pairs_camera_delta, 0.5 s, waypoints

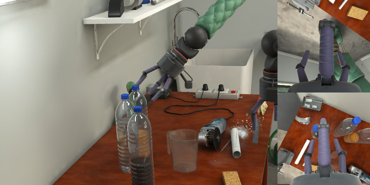R 30 -3 1574, -67 74 10, -50 -55 67, 73. L 388 101 1326, 7 96 29, -61 -19 77, 102. Camera 795, -6 -96 -29

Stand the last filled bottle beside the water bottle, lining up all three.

R: position x=+2 y=+6 z=-27 rotation rx=-0.3 ry=-2.2 rz=-1.8 | L: position x=+0 y=+0 z=+0 rotation rx=+0.0 ry=+0.0 rz=+0.1
